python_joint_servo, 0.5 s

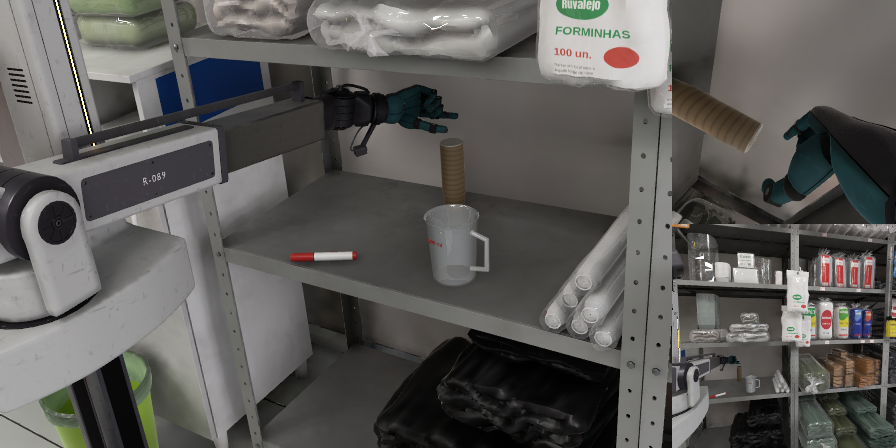R joints -91 82 265 -83 -41 9, 197 889 839, 95 20 -24, -21 98 0, 40, tips 15 8 122, 16 88 122, 6 36 86, -9 32 78, -18 32 71. Torso joints 507. Camera 978 -491 1400, -56 70 -44, 81 58 -11
arm.servo_j([-1.591, 1.431, 0.265, -1.446, -0.712, 0.151])
arm.gripper.move(0.040)
arm.move_thumb(0.015, 0.008, 0.122)
arm.move_index(0.016, 0.088, 0.122)
arm.move_middle(0.006, 0.036, 0.086)
arm.move_ring(-0.009, 0.032, 0.078)
arm.move_little(-0.018, 0.032, 0.071)
torso.move(0.507)

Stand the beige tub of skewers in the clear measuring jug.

arm.servo_j([-1.588, 1.367, 0.279, -1.508, -0.696, 0.233])
arm.gripper.move(0.037)
arm.move_thumb(0.014, 0.008, 0.122)
arm.move_index(0.015, 0.086, 0.123)
arm.move_middle(0.006, 0.036, 0.087)
arm.move_ring(-0.009, 0.032, 0.077)
arm.move_little(-0.017, 0.032, 0.070)
